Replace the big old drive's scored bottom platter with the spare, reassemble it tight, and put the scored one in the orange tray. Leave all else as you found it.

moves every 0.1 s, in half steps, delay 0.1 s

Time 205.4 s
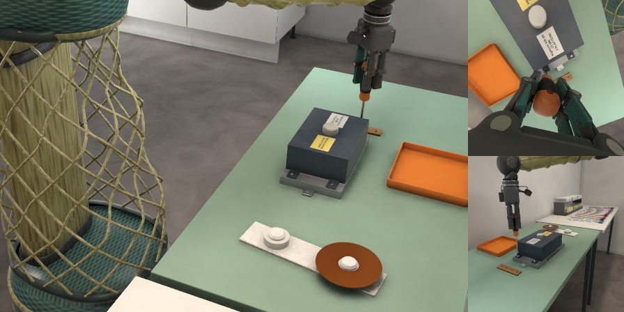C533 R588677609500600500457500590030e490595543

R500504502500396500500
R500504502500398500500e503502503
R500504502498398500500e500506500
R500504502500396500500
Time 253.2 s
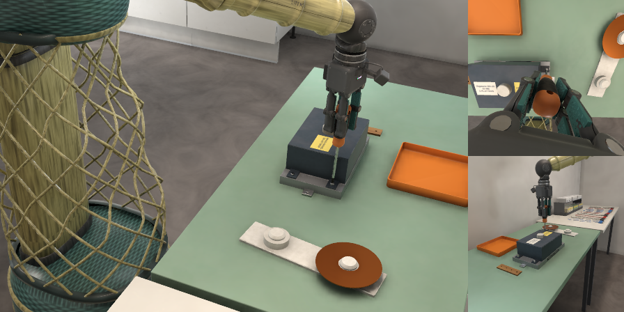C533 R563676553500600500429500430030e458577510

R500498500502600500500
R500498500502600500500e501490502
R500498500500600500500
R500500500500600502500e501492502
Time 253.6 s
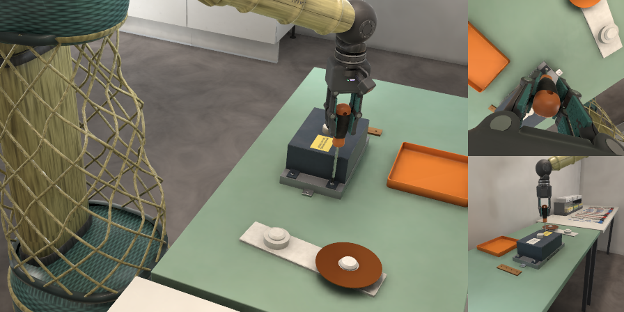C533 R563676552500600501400500498030e458575510

R500498502500600500500
R500500502500600500500e505488505
R500498500500600500500
R500498500500600500500e505488505
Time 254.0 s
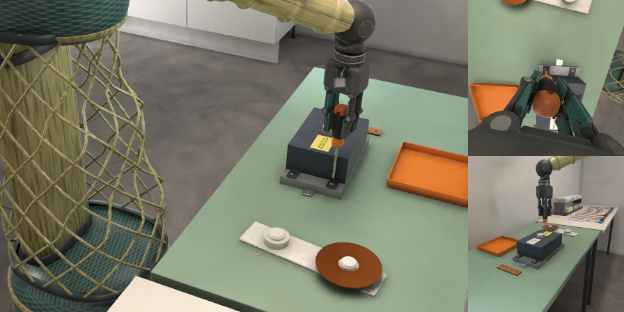C533 R563676552500600501427500568030e459572511

R500498500500600500500
R500498500500602500500e503486505
R500498502500602500500
R498500501500600500500e506484508
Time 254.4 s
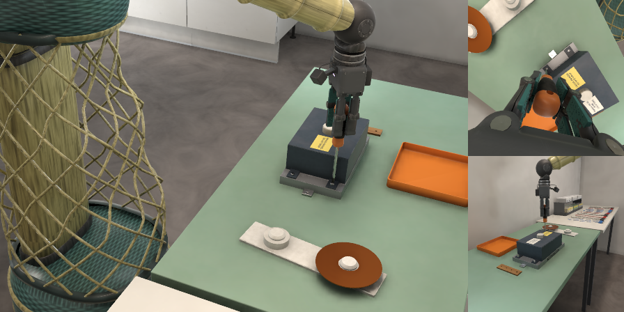C533 R563676552501600500494500600030e460568513

R498498501500600500500e503488505
R498498500502600500500
R500498500502600500500e508482510
R500498502500600500500e508482510
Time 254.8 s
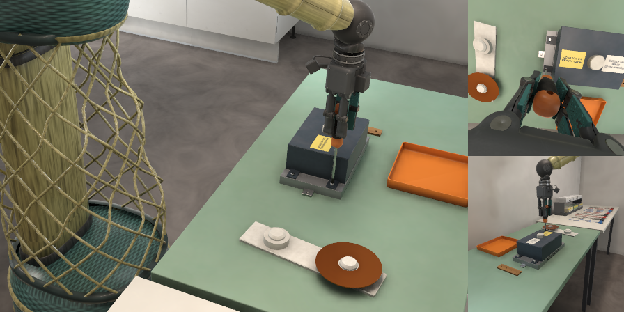C533 R562676552501600500564500577030e461565514

R499500504500602500500
R500498502500598500500e509480513
R500502502500570500500
R500508502500532500500
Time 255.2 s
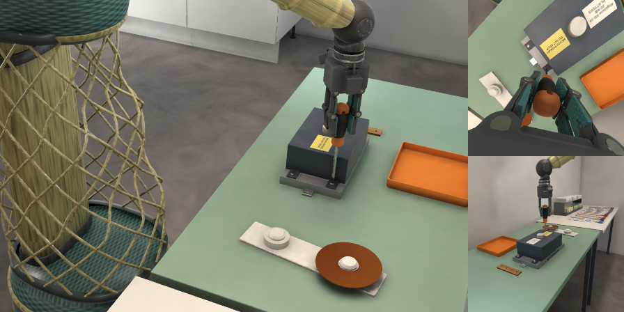C533 R562676552500600499599500514030e463561517

R500506500500492500500
R500504500500460500500e496514493
R500504500500428500500
R500504500500406500500e493524488
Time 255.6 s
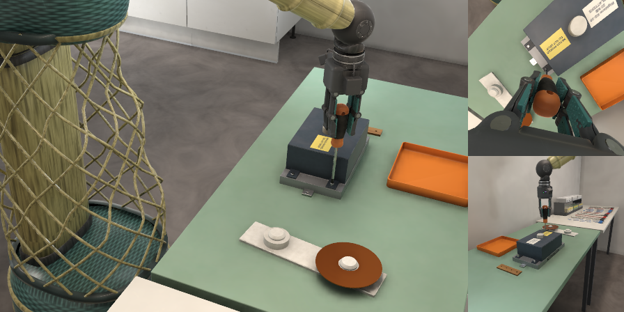C533 R562677552500600499596500527030e463561517

R500504500500398500500
R500504500500396500500e491522487
R500504500500396500500e493524488
R500504500500396500500
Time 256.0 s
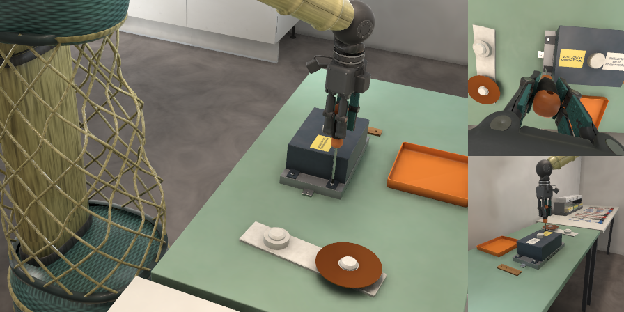C533 R562677552500600499552500586030e462565515

R500504500500396500500e492522490
R502502500500396500500
R502502500500396500500e492522490
R500502500500396500500
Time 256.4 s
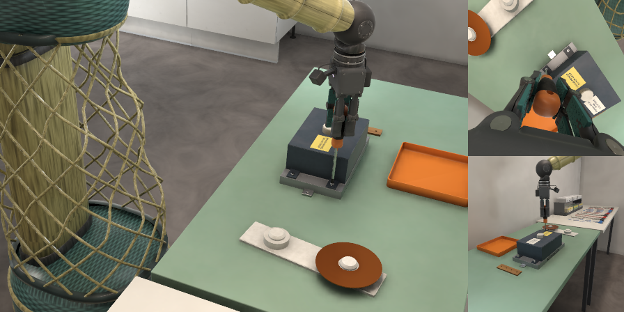C533 R563677552500600500477500597030e460568513

R500502500500396500500e494518492
R500502500500398500500
R500502502500398500500e497516495
R500502502500396500500
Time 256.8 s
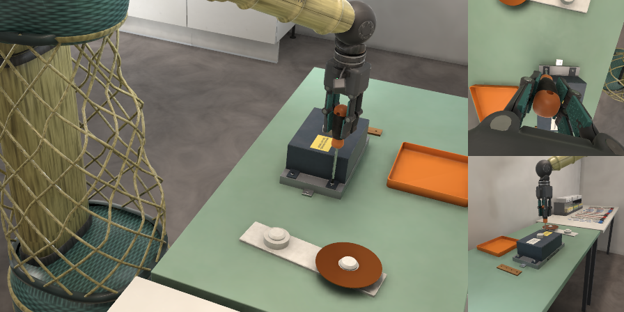C533 R563677552500600501416500554030e460572512

R500502502500398500500e497518495
R500502502500398500500
R500502502500398500500e495516495
R500502502500398500500
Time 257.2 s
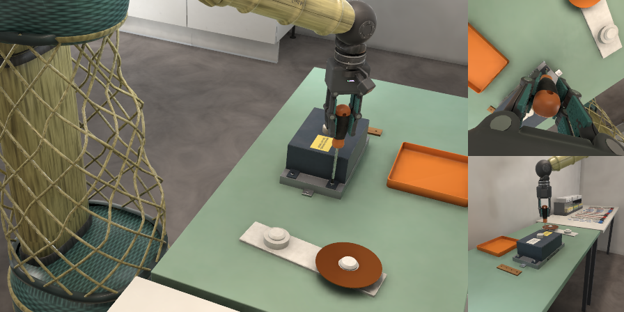C533 R563677552500600500402500479030e459575511

R500502502500398500500e495516495
R500502502500398500500
R500502500502398500500e499512498
R498502500502400500500
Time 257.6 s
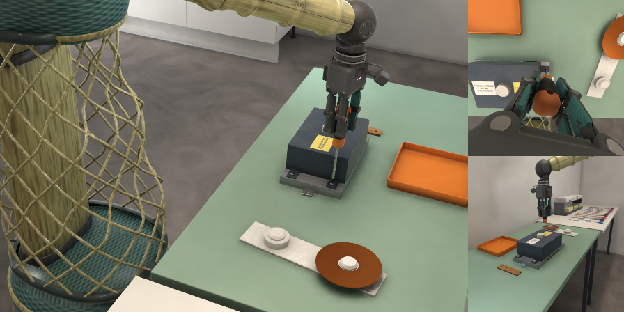C533 R563677553499600500444499417030e459577510

R498502501500400500500e497510497
R498502501500404500500
R500502500500440500500
R500502500
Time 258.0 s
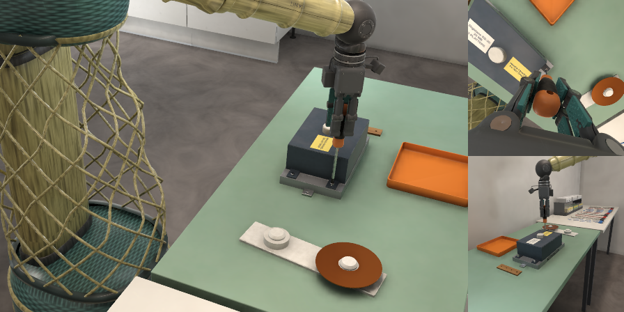C533 R562677553499600500512500401030e458579510

R500502502500498500500
hold
hold
R500498500
R500494500500506500500e497502497
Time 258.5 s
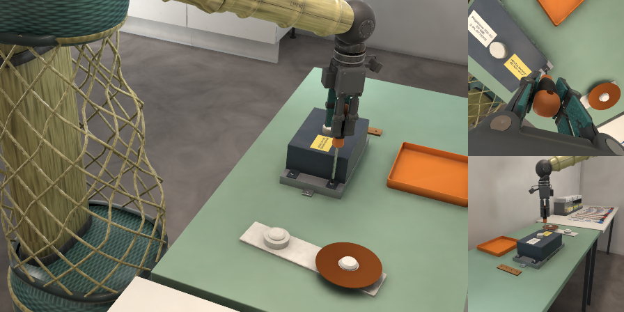C533 R562677553500600500515500401030e458578510

R500494500500540500500e497502497
R501496502500576500500
R501500502500592500500e501492502
R502498500500598500500
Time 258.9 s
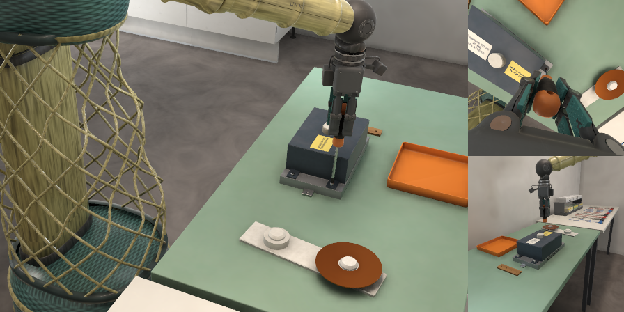C533 R562676552499600500486500401030e458578510

R500498500500600500500e503492503
R500498500500600500500
R500500500500600500500e503494503
R502498500500600500500
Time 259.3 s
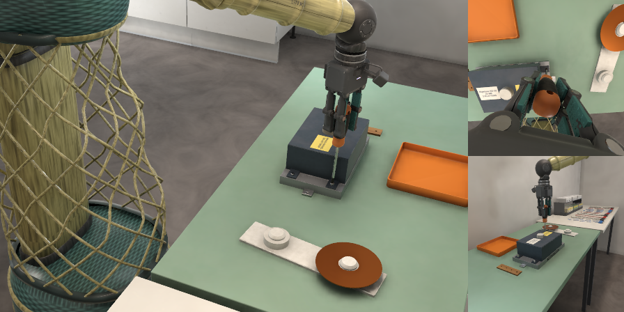C533 R563676552500600500422500437030e458576510

R500498502500600500500e503492503
R500498500500600500500
R498500500500600500500e501490502
R500498500500600500500
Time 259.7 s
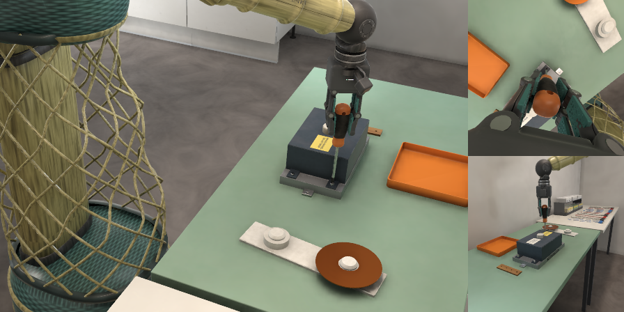C533 R563676552500600500400500508030e459574511

R500498502500600500500e500488502
R500498502500600500500
R500500500500600500500e503488505
R500498500500600500500
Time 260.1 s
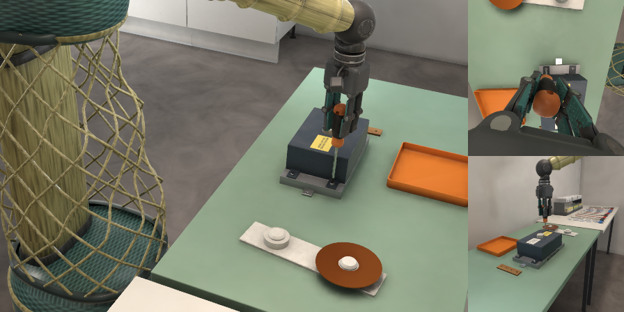C533 R563676552500600500433500574030e459571512

R500498500500602500500e503486505
R500496500500600500500
R498500501502600500500e503486505
R500500502500600500500
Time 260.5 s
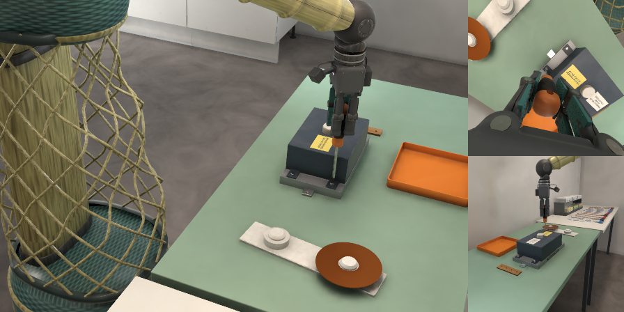C533 R563676552501600500503500600030e460567513

R500500502500600500500e504486507
R500496502500600500500
R498498501500600500500e506480510
R500498502500602500500e508482510
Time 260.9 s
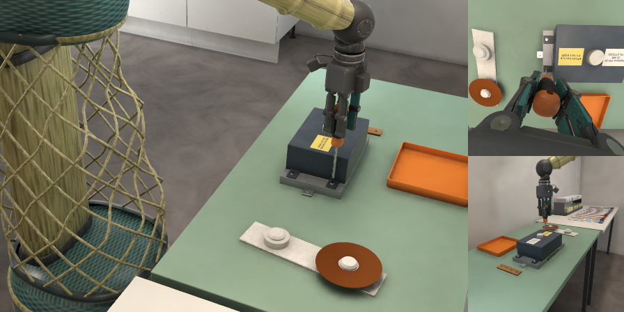C533 R562676552501600499571500570030e461564515

R500500502502598500500
R500504500500570500500e506490508
R500506500500532500500
R500506502500492500500
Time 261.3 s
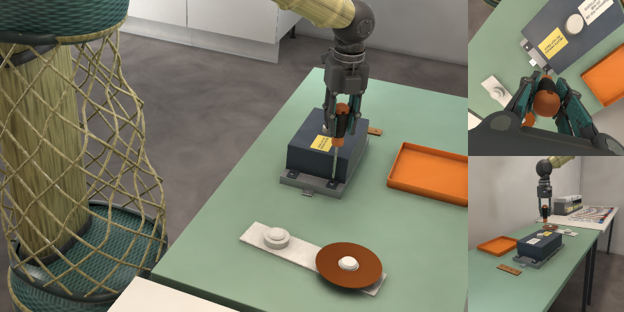C533 R562676552500600499599500511030e463560517

R500504500500460500500
R500504500500430500500e492518490
R500504500500408500500
R500504500500398500500e491522487
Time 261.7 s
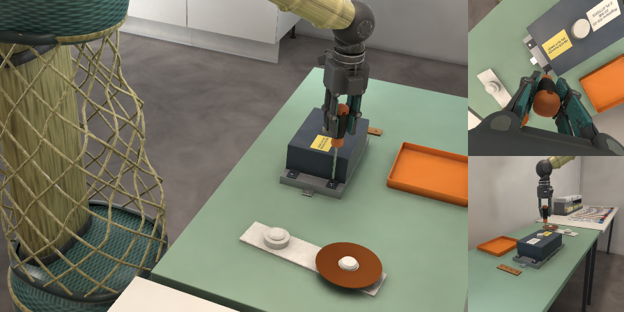C533 R562677552500600499594500535030e463562516

R500504500500396500500
R500504500500396500500e491524487
R500502500500396500500
R500502500500396500500e492520490
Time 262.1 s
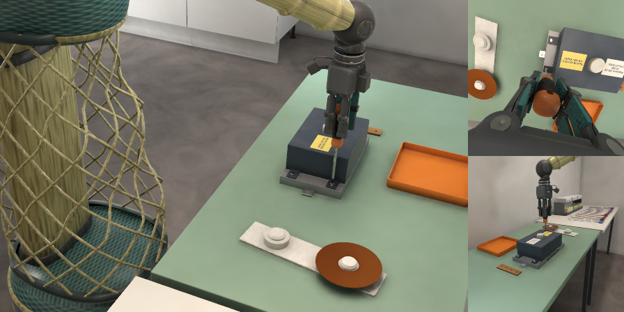C533 R562677552500600499543500590030e461566514

R502502500500396500500
R502502500500398500500e496520493
R500502502500398498500
R500502502500396498500e494516492
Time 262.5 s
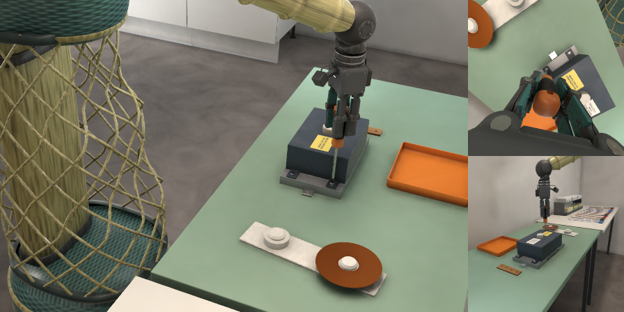C533 R563677552500600500468500595030e460570513

R500502500500396500500e496522493
R502502500500398500500
R501502502500398500500e497518495
R499502504500398498500
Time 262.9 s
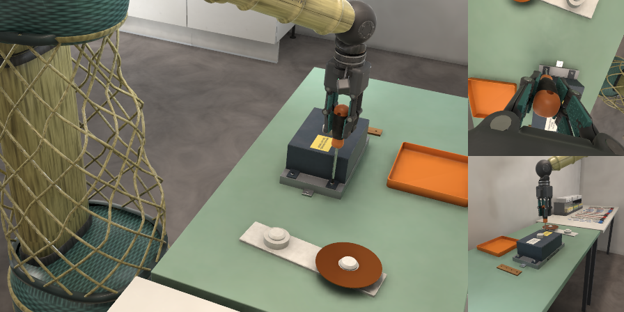C533 R563677552500600501411500545030e459573511

R500502502500398498500e495512495
R500502502500398500500
R500502502500398500500e500514498
R500502502500398500500
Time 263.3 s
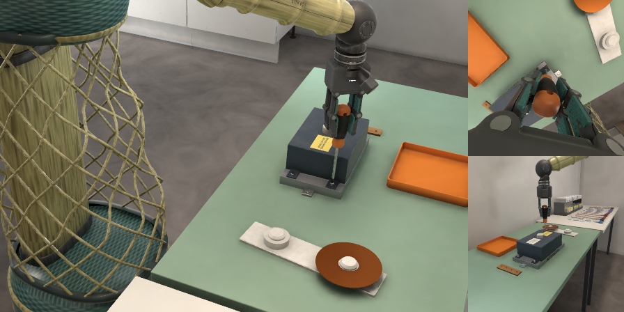C533 R563677552500600501405500470030e459575511

R498502501500398498500e497516495
R498502501500398500500
R500502500500398500500e499512498
R500502500502398500500
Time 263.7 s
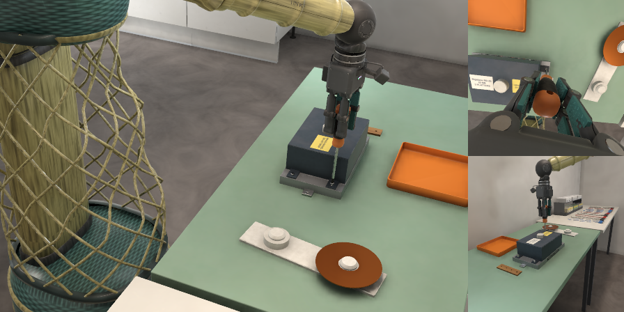C533 R562677553500600500452500412030e458577510

R498502500500406500500e495514495
R498502501500442500500
R500502500
hold
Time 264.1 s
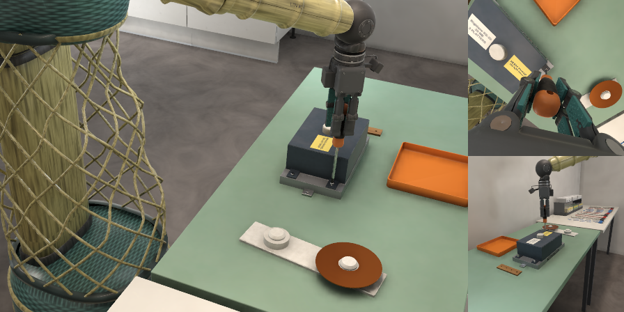C533 R562677553500600499514500401030e458579509

R500502502500500500500
R500502502
hold
R500498500
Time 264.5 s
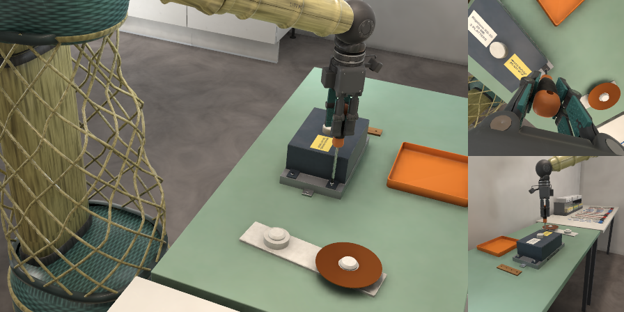C533 R562677553500600499516500401030e458579509

R500494500500506500500
R502494500500540500500
R501496502500576500500e503494503
R501498502500592500500
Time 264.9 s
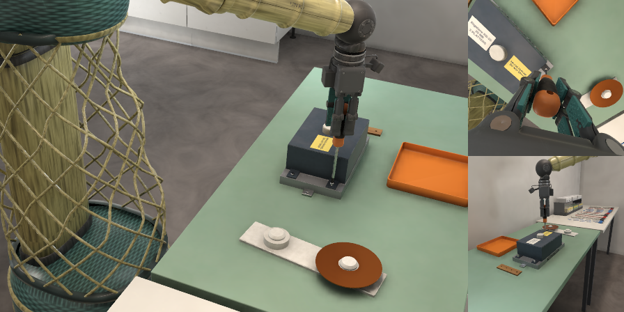C533 R562676552500600500503500400030e458578509

R500500500500598500500e503494503
R500498500500600500500
R500498500502600500500e503492503
R502496500500600500500e503492503
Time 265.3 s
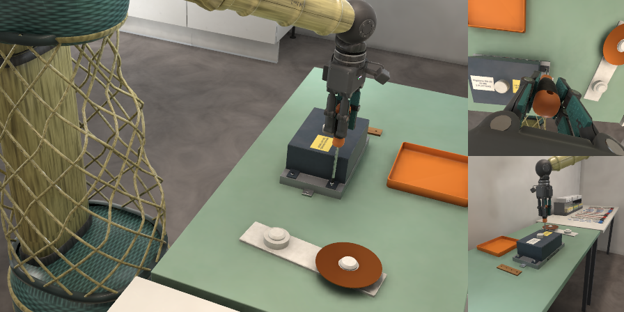C533 R563676552500600500435500424030e458576510

R500498500500600500500
R500498502500600500500e501490502
R500500502500600500500
R500500500500600500500e501492502
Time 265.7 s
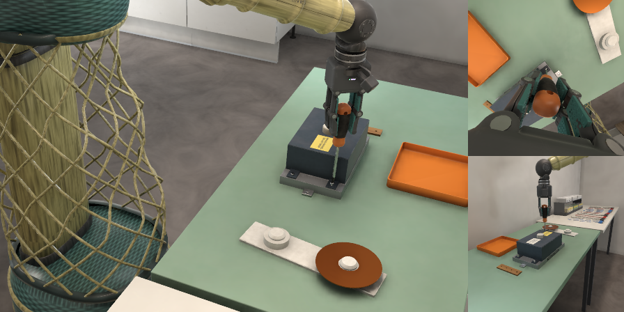C533 R563676552500600501401500489030e459574511

R500498500500600500500
R500498500502600500500e501490502
R500498500500600500500
R498500500500600500500e505486505
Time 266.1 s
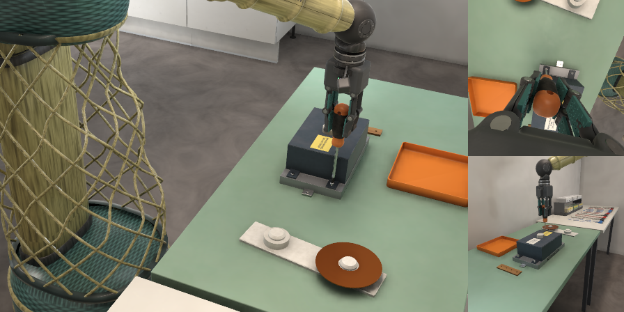C533 R563676552501600501420500561030e459572511

R500498502500600500500e503486505
R500498502500600500500e503488505
R500498502500600500500
R498500500502602500500e506484508
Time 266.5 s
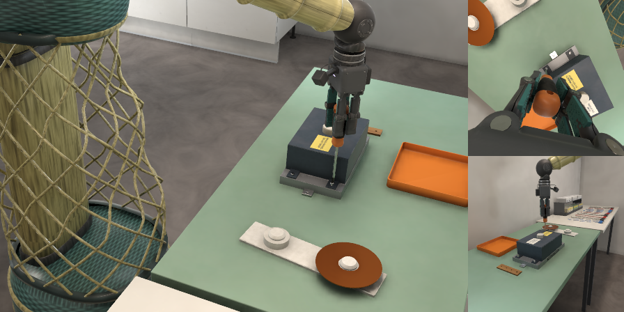C533 R563676552501600500484500599030e460569512

R498498500502602500500e506484508
R500498502500600500500e504484507
R500498502500600500500
R500500502500600502500e506482510
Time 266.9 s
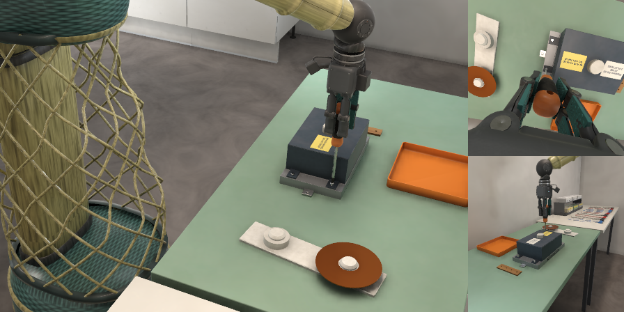C533 R562676552501600500557500582030e461565514

R500498502500602502500
R500498502500598500500e509482513
R500502502500568500500
R498508501500532500500
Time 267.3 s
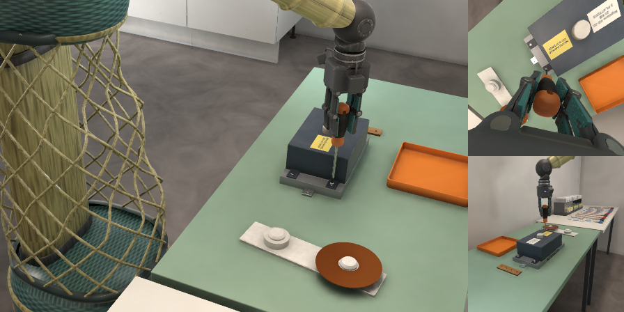C533 R562676552500600499598500521030e463561517

R500504500500492500500
R500504500500460500500e496512493
R500504500500432500500
R500504500500410500500e493522488
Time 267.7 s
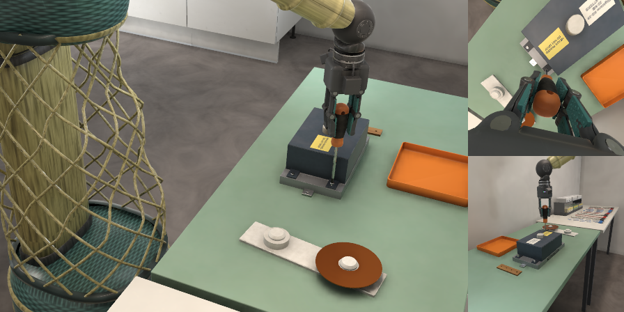C533 R562676552500600499598500521030e463561517

R500502500500400500500
R500502498500400500500e491522487
R500502500500400500500
R500502500500400500500e494522490
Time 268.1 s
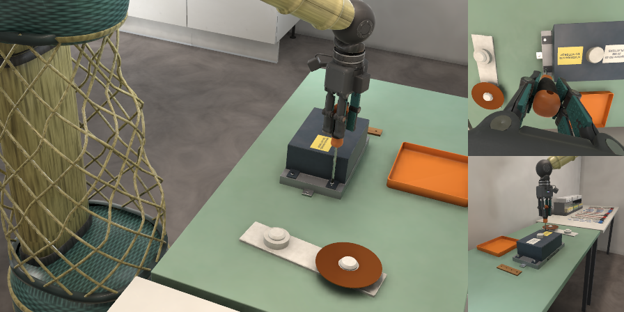C533 R562676552500600499562500579030e462565515

R502502500500400500500
R502502500500400500500e492522490
R502502500500400498500
R500502500500400498500e496518493
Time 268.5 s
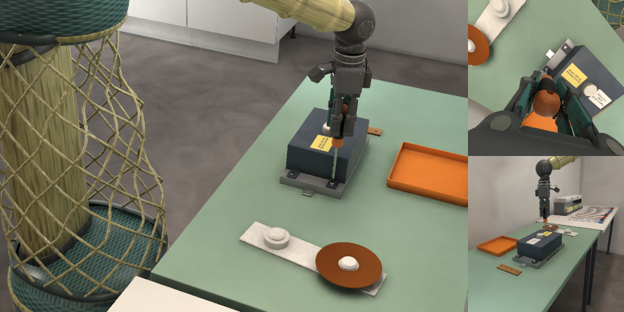C533 R563676552500600500491500600030e460569513

R500502502500400500500
R500502502500402500500e494520492
R501502502500402500500
R500502500500400500500e497516495
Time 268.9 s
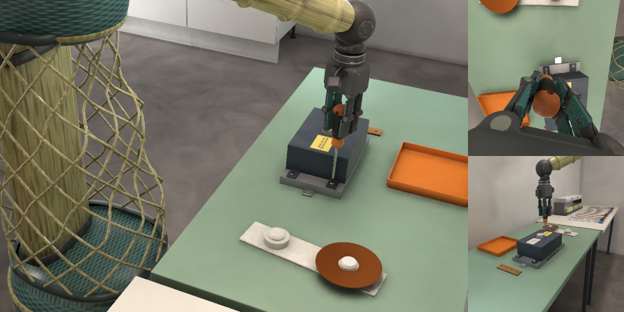C533 R563676552500600500426500567030e459572512

R500502502500402500500
R500502502500402500500e495514495
R500502502500400500500
R500502502500400500500e495516495
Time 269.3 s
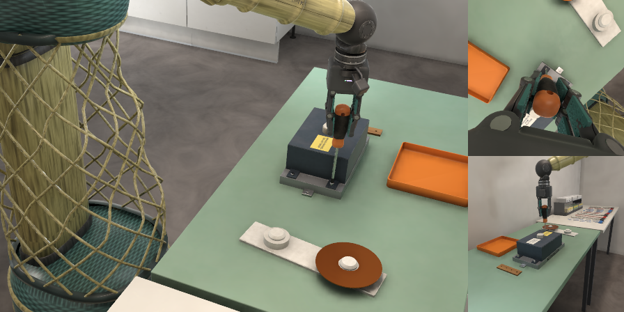C533 R563676552500600501400500499030e459575511

R500502502500402498500
R500502502500402498500e499510498
R500502502500402500500
R500502502500402500500e499512498
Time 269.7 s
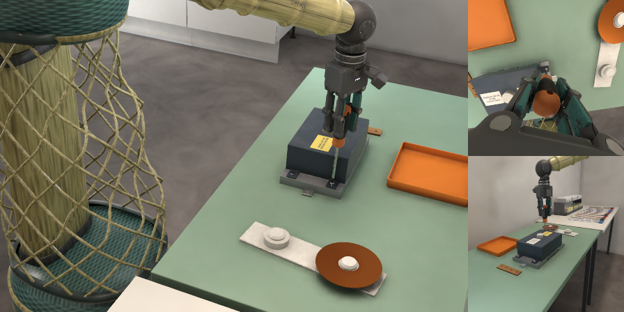C533 R563676553500600500428500431030e458577510

R498502500500402500500
R498502500500408500500e493512494
R498502500500444500500
R500502500500480500500
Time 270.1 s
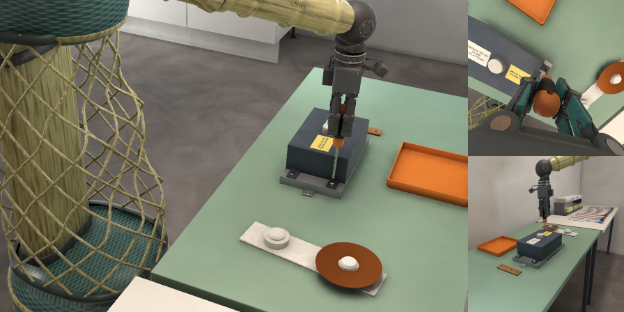C533 R562676553499600500492500400030e458579510

hold
hold
R500488502500504500500
R500474502500510500500
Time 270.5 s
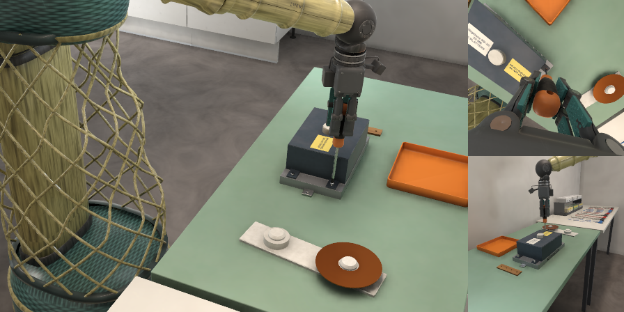C533 R562676553499600500502500400030e458579509

R498474501499532496500
R493488504498556493500e487488493
R490494506498574491500e484492490
R491496504500584492500e487488493
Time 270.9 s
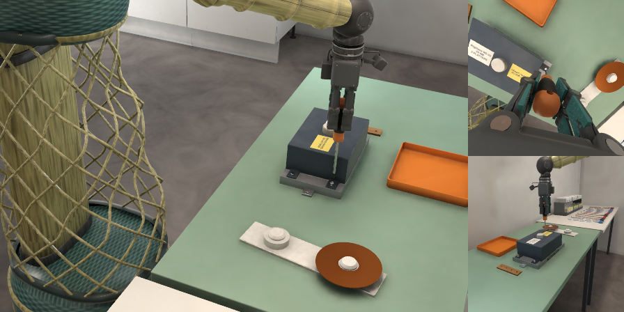C533 R562673553502600499478499402030e456576509

R489498503501588490500e487488493
R488500505501590490500e487492493
R488498507503590488500e491488496
R488498507505590489500e491488496
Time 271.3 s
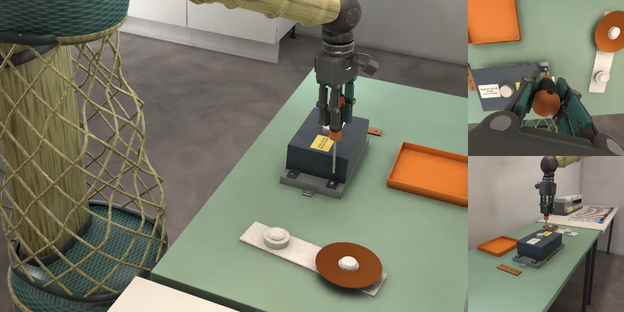C533 R559673554508600495423503436030e453574507

R488500507507588489500e487494493
R488502507507588489500e489498493
R486502505507590489500e493496496
R486500505509590488500e493496496
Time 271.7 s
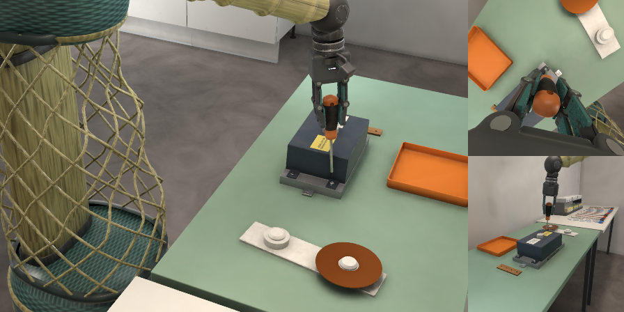C533 R557673555513599492401512498030e451572506

R486498507509592488500e489500493
R485498509511592488500e489500493
R486500507511592488500e491506494
R486500507513592491500e491506494
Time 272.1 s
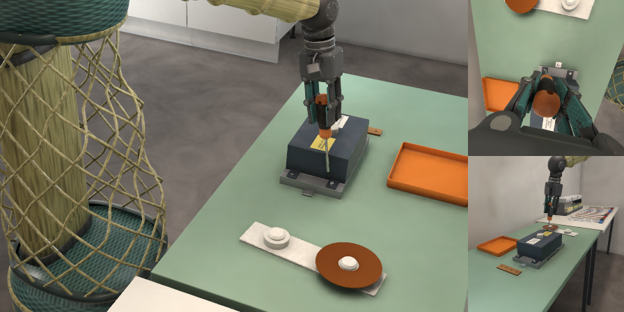C533 R554673556516598490424519562030e449572504

R483500508513594491500e497506497
R483500508513596491500e497506497
R482498508515596491500e491508494
R482498508515598491500e491508494
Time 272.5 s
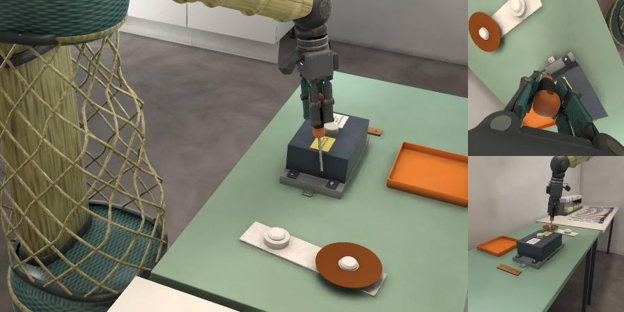C533 R550673558515598487485515598030e448573503

R483498508516600494500e497508497
R483498508516602496500e497508497
R483496510515602498500e497510497
R481496510516604500500e497510497
